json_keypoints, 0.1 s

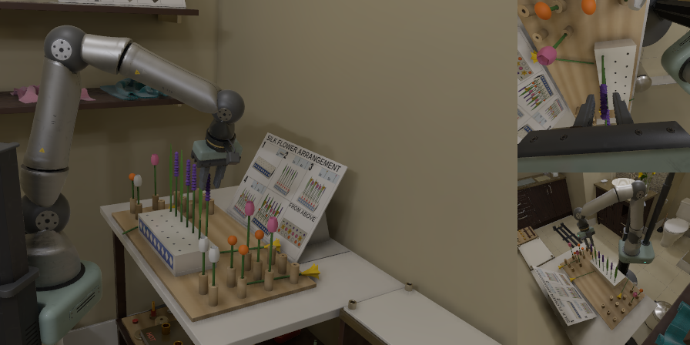R 225 -344 246, 26 26 -93, -69 72 1, 29. Camera -920 -733 670, 93 21 -31, 24 -97 4
{"arm": {"points": [193.3, -375.3, 357.3, 241.4, -361.2, 245.7, 207.8, -326.2, 246.1]}}

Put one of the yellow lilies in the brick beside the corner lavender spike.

{"arm": {"points": [184.0, -384.7, 397.6, 230.7, -374.8, 284.9, 198.4, -338.7, 285.1]}}
